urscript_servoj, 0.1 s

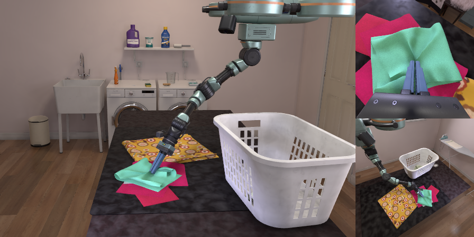R joints -3 53 -87 54 -148 38 41, 576 366 976, 50 37 -78, 59 -81 0, 3. Torso joints 836. Camera 592 1817 1629, -8 -96 -27, -100 8 2
servoj([-0.0534, 0.9279, -1.5238, 0.9420, -2.5840, 0.6663, 0.7164])
rq_move(245)
set_torso([0.836])

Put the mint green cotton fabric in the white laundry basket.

servoj([-0.0706, 0.9259, -1.5280, 0.9113, -2.5699, 0.6491, 0.7115])
rq_move(242)
set_torso([0.852])
